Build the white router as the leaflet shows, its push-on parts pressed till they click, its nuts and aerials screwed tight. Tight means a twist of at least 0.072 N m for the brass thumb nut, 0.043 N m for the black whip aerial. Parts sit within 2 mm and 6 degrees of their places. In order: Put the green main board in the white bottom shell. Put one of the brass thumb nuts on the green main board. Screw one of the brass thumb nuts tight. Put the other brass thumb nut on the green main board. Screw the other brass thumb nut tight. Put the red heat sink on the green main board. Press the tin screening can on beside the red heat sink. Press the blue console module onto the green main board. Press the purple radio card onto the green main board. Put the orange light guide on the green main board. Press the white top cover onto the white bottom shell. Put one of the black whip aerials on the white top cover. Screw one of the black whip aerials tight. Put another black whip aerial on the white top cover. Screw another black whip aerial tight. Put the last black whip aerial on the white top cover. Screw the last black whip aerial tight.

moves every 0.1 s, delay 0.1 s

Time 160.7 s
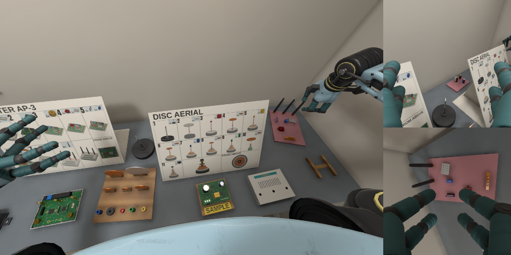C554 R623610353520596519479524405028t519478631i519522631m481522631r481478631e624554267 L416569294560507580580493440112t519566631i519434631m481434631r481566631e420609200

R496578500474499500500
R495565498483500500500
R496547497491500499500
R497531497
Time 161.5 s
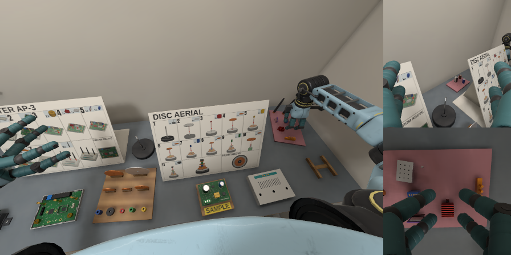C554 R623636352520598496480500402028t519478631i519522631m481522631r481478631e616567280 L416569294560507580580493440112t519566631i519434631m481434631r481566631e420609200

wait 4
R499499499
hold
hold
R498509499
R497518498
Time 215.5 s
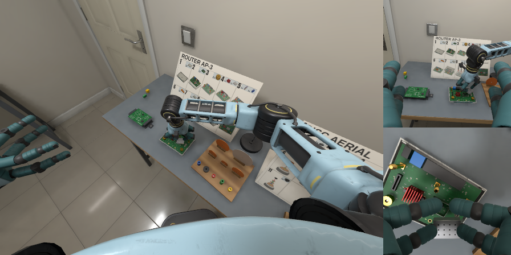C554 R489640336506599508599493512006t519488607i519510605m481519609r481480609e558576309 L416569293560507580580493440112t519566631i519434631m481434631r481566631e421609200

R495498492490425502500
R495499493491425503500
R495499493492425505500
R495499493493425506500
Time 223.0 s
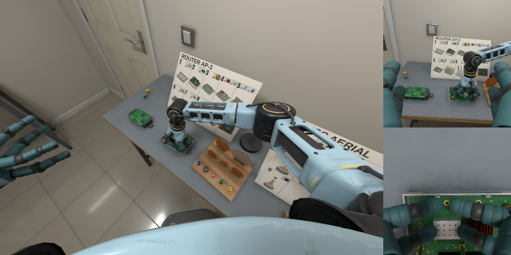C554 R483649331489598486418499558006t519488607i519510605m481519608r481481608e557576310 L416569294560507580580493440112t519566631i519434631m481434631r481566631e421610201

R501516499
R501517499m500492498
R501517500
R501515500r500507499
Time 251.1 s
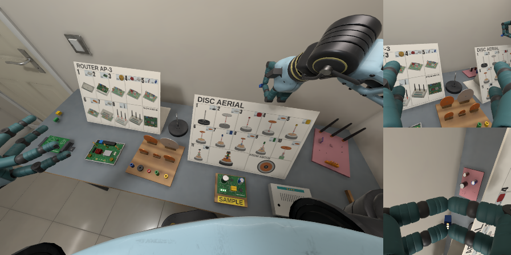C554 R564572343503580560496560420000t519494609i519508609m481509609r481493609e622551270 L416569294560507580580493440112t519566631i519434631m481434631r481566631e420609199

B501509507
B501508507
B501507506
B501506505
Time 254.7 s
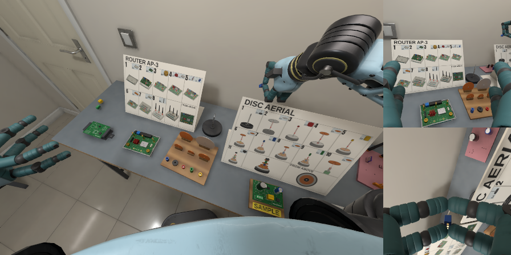C554 R563572343503580560496560420000t519494609i519508609m481509609r481493609e622551270 L416569294560507580580493440112t519566631i519434631m481434631r481566631e420609200

R499499499 B500505504
B500506505
B501507506
B501508507
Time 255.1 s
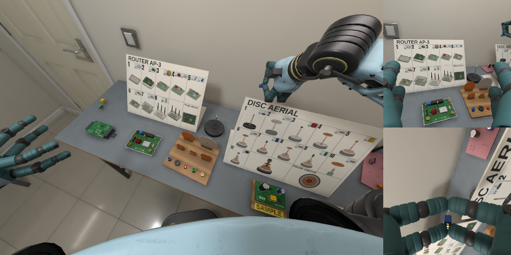C554 R563572343503580560496560420000t519494609i519508609m481509609r481493609e622551270 L416569294560507580580493440112t519566631i519434631m481434631r481566631e420609200

B501509507
B501510508
B502510509
B502511509
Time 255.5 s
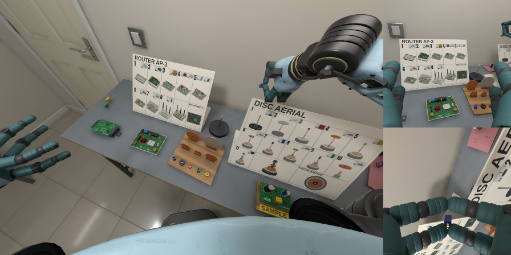C554 R563572343503580560496560420000t519494609i519508609m481509609r481493609e622551270 L416569294560507580580493440112t519566631i519434631m481434631r481566631e420609200

B502511509
B501511509
B501510509
B501510508
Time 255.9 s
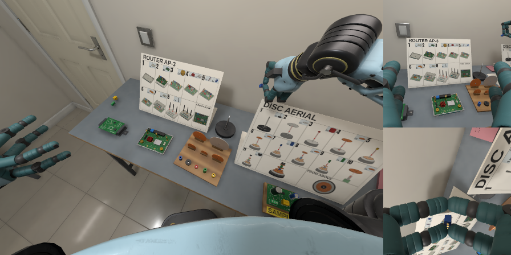C554 R564572343503580560496560420000t519494609i519508609m481509609r481493609e622551270 L416569294560507580580493440112t519566631i519434631m481434631r481566631e420609199

B501510508
B501510508
B501509507
B501507506
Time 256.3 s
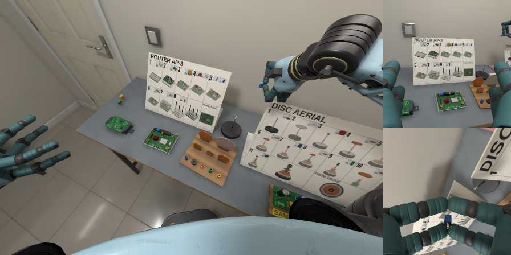C554 R563572343503580560496560420000t519494609i519508609m481509609r481493609e622551270 L416569294560507580580493440112t519566631i519434631m481434631r481566631e420609200

B501506505
B501505505
B501504503
B500503502
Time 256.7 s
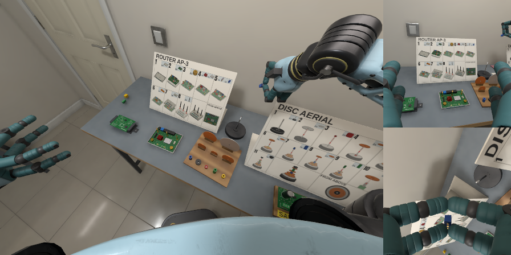C554 R564572343503580560496560420000t519494609i519508609m481509609r481493609e622551270 L416569294560507580580493440112t519566631i519434631m481434631r481566631e420609200

hold
B501507506
B503519516
B504531526
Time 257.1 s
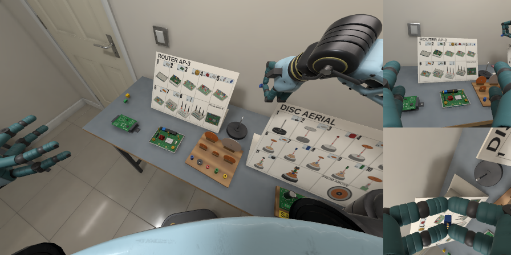C554 R563572343503580560496560420000t519494609i519508609m481509609r481493609e619551271 L416569294560508580580494440112t519566631i519434631m481434631r481566631e418609199

B504535529
B503530524
B502516512
hold
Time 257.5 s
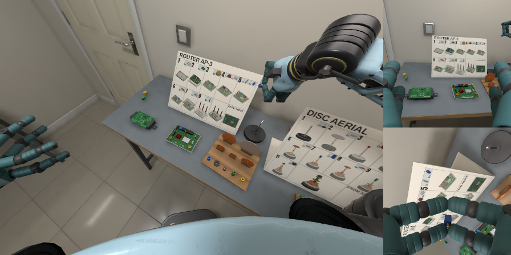C554 R564571343504580560497560420000t519494609i519508609m481509609r481493609e625551269 L416570294560507580580492440112t519566631i519434631m481434631r481566631e423609199

hold
hold
hold
hold
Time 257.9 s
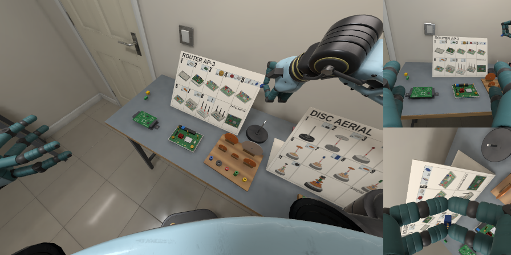C554 R563572343503580560496560420000t519494609i519508609m481509609r481493609e621551270 L416569294560508580580494440112t519566631i519434631m481434631r481566631e418609200

hold
hold
hold
hold
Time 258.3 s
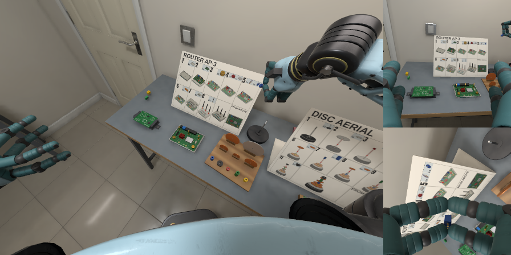C554 R564572343503580560496560420000t519494609i519508609m481509609r481493609e623551270 L416569294560507580580493440112t519566631i519434631m481434631r481566631e421609200

hold
hold
hold
hold
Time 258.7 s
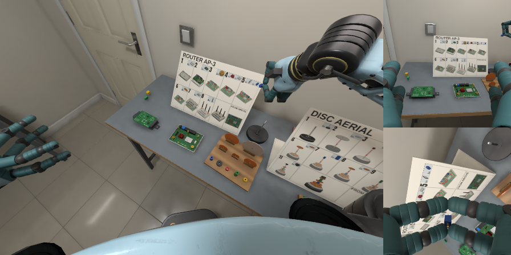C554 R564572343503580560496560420000t519494609i519508609m481509609r481493609e623551270 L416569294560507580580493440112t519566631i519434631m481434631r481566631e420609200

hold
R490511498498497498500
R478523497496494495500
R462540496492487491500
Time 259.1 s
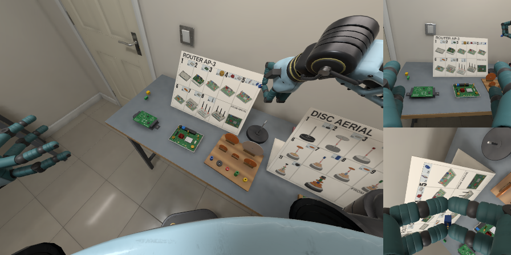C554 R561575343503581559499559419000t519494609i519508609m481509609r481493609e622552272 L416569294560507580580493440112t519566631i519434631m481434631r481566631e420609200

R450551496488481487500
R442560496484475485500
R438564495481470483500
R437565495480466483500
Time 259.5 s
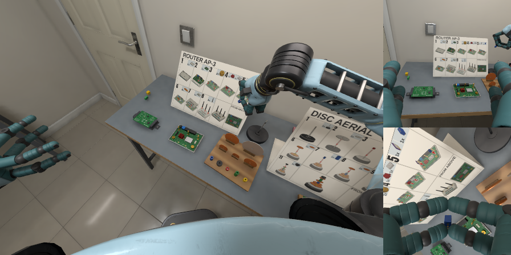C554 R545592342503588547526545414000t519494609i519508609m481508609r481493609e612560287 L416569294560507580580493440112t519566631i519434631m481434631r481566631e420609200

R436565494479463484500
R436566494479462486500
R437567494479462488500
R440568494480464491500
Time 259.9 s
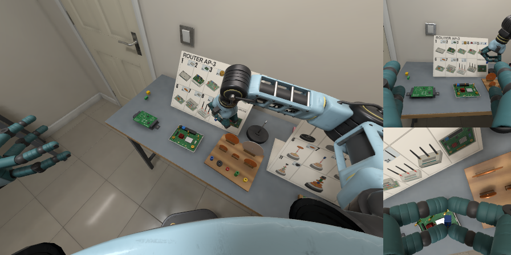C554 R526613340504596526563518425000t519494609i519508609m481508609r481493609e595569301 L416569294560507580580493441112t519566631i519434631m481434631r481566631e421609200

R445568495482467493500
R457565495486473496500
R469560496490480498500
R483548497494488500500
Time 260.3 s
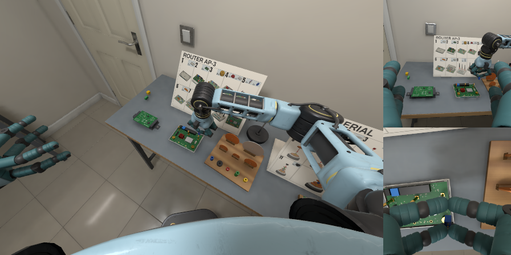C554 R511633339506599510584501446000t519494609i519508609m481509609r481493609e579576306 L416569293560507580580493440112t519566631i519434631m481434631r481566631e421609199

R492536498
R498521500
hold
R501504500
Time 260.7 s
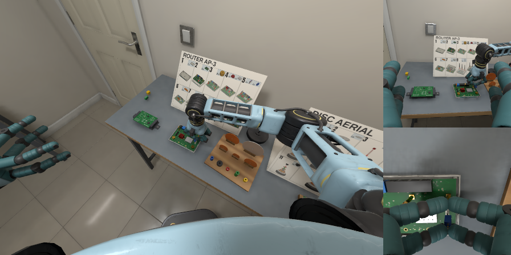C554 R508642339505600507587499451000t519494609i519508609m481509609r481493609e576580305 L416569293560507580580493440112t519566631i519434631m481434631r481566631e421609200

hold
hold
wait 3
R502499499
hold
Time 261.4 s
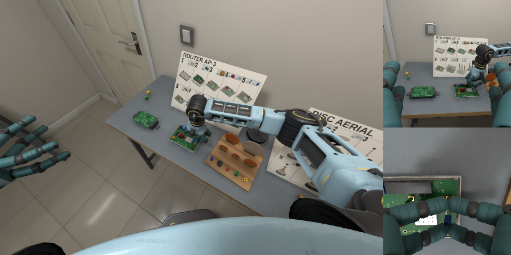C554 R508643339504600508587500451000t519494609i519508609m481509609r481493609e576580305 L416569293560507580580493440112t519566631i519434631m481434631r481566631e421609200

hold
hold
hold
R501501500498498502500
R500504501497497503500
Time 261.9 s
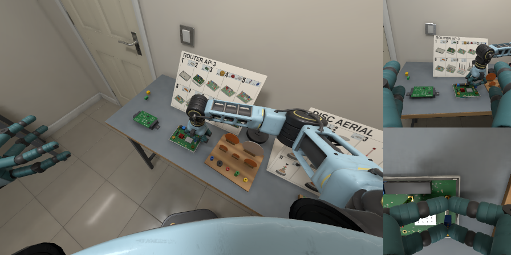C554 R509643339504600507587500451000t519494609i519508609m481509609r481493609e577580305 L416569293560507580580493440112t519566631i519434631m481434631r481566631e421609200

R500505501
R500505500
R501503499
hold
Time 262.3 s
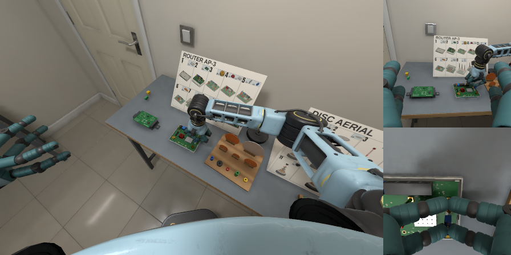C554 R508644339502600505588501453000t519494609i519508609m481509609r481493609e577580305 L416569293560507580580493440112t519566631i519434631m481434631r481566631e421609200

hold
hold
R500501499
R500502499499500500500
R500503499
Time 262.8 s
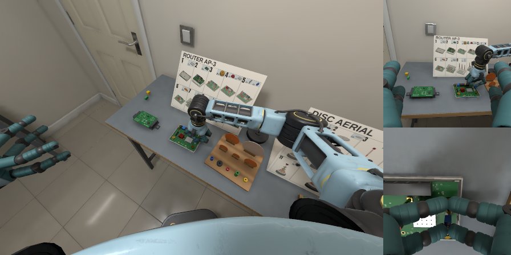C554 R508645339502600505588501453000t519494609i519508609m481509609r481493609e577581305 L416569293560507580580493440112t519566631i519434631m481434631r481566631e421609200

R501504499
R501504499
R501505499
hold
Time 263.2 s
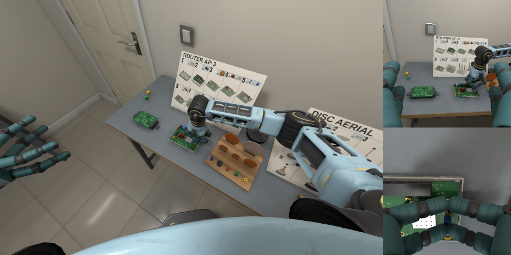C554 R508646339502600504588500453000t519494609i519508609m481509609r481493609e576581305 L416569293560507580580493440112t519566631i519434631m481434631r481566631e421609200

hold
R501503500
hold
hold
